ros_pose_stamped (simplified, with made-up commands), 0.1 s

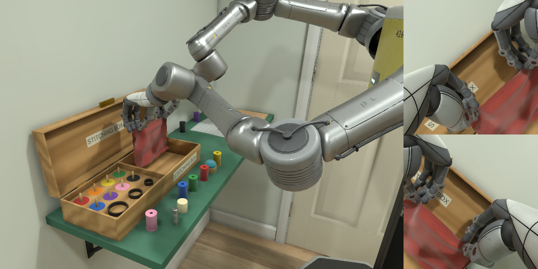R 764 -36 165, 26 -1 -97, 96 -6 26, 0, tips 18 47 132, 25 61 135, 6 64 135, -12 58 131. L 803 91 165, 23 -12 -97, -86 44 -26, 0, tips 18 -48 132, 24 -62 135, 7 -61 134, -11 -58 132. Base. Camera 490 875 498, 14 -91 -39, -99 -17 3
right_pose: {position: {x: 0.7641, y: -0.0365, z: 0.1652}, orientation: {x: 0.722, y: 0.679, z: 0.092, w: 0.095}}
right_gripper: {position: 0.0000}
right_thumb: {thumb_x: 0.0181, thumb_y: 0.0465, thumb_z: 0.1322}
right_index: {index_x: 0.0252, index_y: 0.0613, index_z: 0.1346}
right_middle: {middle_x: 0.0061, middle_y: 0.0638, middle_z: 0.1350}
right_ring: {ring_x: -0.0115, ring_y: 0.0575, ring_z: 0.1314}
left_pose: {position: {x: 0.8032, y: 0.0913, z: 0.1648}, orientation: {x: -0.515, y: 0.847, z: -0.113, w: 0.068}}
left_gripper: {position: 0.0000}
left_thumb: {thumb_x: 0.0183, thumb_y: -0.0478, thumb_z: 0.1318}
left_index: {index_x: 0.0241, index_y: -0.0621, index_z: 0.1346}
left_middle: {middle_x: 0.0066, middle_y: -0.0605, middle_z: 0.1339}
left_ring: {ring_x: -0.0113, ring_y: -0.0583, ring_z: 0.1316}
base: {forward: 0.0000, left: 0.0000, turn_left: 0.000}

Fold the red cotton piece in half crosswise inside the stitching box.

right_pose: {position: {x: 0.7641, y: -0.0366, z: 0.1651}, orientation: {x: 0.722, y: 0.679, z: 0.092, w: 0.095}}
right_thumb: {thumb_x: 0.0180, thumb_y: 0.0560, thumb_z: 0.1289}
right_index: {index_x: 0.0238, index_y: 0.0537, index_z: 0.1318}
right_middle: {middle_x: 0.0058, middle_y: 0.0591, middle_z: 0.1328}
right_ring: {ring_x: -0.0116, ring_y: 0.0574, ring_z: 0.1314}
left_pose: {position: {x: 0.8033, y: 0.0915, z: 0.1648}, orientation: {x: -0.515, y: 0.847, z: -0.113, w: 0.068}}
left_thumb: {thumb_x: 0.0181, thumb_y: -0.0567, thumb_z: 0.1279}
left_index: {index_x: 0.0230, index_y: -0.0542, index_z: 0.1318}
left_middle: {middle_x: 0.0065, middle_y: -0.0588, middle_z: 0.1332}
left_ring: {ring_x: -0.0114, ring_y: -0.0582, ring_z: 0.1316}
